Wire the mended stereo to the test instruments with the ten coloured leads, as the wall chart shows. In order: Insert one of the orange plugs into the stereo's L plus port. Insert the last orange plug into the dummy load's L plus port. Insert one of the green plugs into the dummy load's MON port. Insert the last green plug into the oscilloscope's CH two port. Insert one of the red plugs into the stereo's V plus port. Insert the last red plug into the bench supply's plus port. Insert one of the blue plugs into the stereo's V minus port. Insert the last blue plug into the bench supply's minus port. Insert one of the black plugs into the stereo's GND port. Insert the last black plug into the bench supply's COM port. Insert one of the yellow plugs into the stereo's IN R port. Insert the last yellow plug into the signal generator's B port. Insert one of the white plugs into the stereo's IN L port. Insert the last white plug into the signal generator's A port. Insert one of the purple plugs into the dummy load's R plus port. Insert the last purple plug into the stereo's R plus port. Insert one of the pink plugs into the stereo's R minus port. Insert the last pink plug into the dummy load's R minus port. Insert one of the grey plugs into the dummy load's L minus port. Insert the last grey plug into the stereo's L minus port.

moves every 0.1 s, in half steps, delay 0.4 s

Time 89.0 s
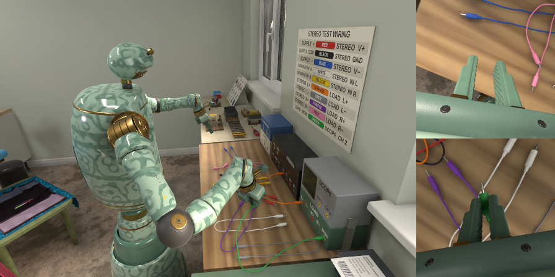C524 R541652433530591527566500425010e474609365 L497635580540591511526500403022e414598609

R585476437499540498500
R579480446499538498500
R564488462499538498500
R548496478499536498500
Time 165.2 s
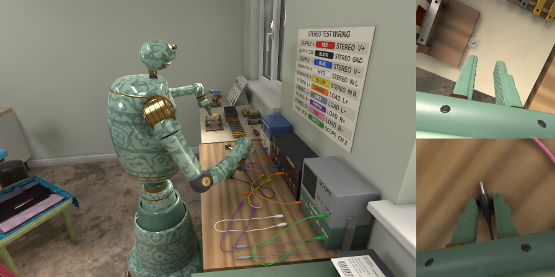C524 R517675519467591524559500581011e484638456 L497639672540591510525500403023e403594658

R500478497
R502454496
R507436495500502500500e535474477
R511426492501506502500e543468474
R520416486502516503500e548458463
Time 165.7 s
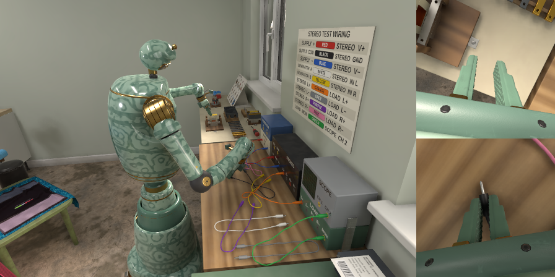C524 R517675519467591524559500581010e484638456 L497639672540591510525500403023e404594658

R529408479503526505500e546450455
R534402476503534505500e542448453
R536402474505536507500e536446454
R537404473505538507500e532446455
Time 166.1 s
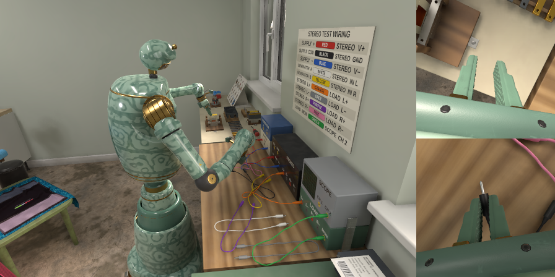C524 R519663518468591525561499580010e491632451 L497639672540591510525500403023e404594658

R539404472505538504500e529444457
R539402472505538504500e525444460
R539402472505538504500e522442465
R537400473507536503500e518442467
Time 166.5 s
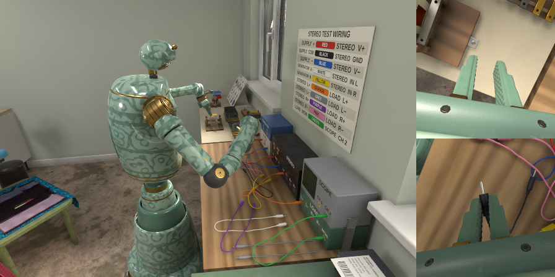C524 R527640513473589536579500561010e502618439 L497639672540591510525500403023e403594658

R536398474507536503500e518442470
R532394480508534501500
R526392484508530501500
R517390490511526502500
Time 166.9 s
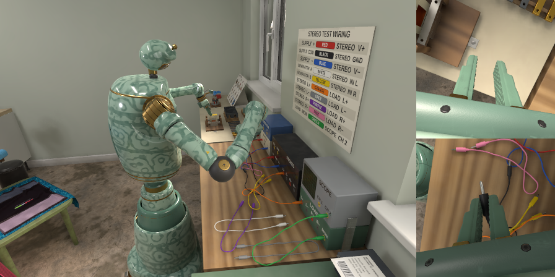C524 R534622507481588545592500539010e506609432 L497639672540591510525500403023e403594658

R513388493514524502500e516446491
R509386499516522501500e516448498
R506388501514518500500e516444501
R502396503513516498500e513444501
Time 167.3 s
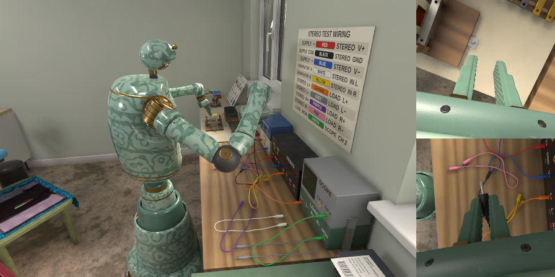C524 R541599503492585553599500514010e510595426 L497639672540591510525500403023e404594658

R501408502512514499500e512452506
R501424502510512500500
R501436502509510499500
R501442502509508499500
